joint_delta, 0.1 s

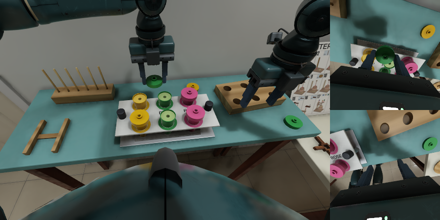R joints 106 63 -95 120 101 -94 50, 380 -253 129, -1 1 -100, 12 -99 -1, 68. L joints 106 18 -98 87 105 -88 75, 470 34 133, 0 0 -100, 12 -99 0, 51. Torso joints 355. Base. Head 0 50. Camera 106 0 418, 64 0 -77, 0 -100 0

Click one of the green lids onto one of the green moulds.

R479576495482463501410500 L519478511536521499558490 B500500500
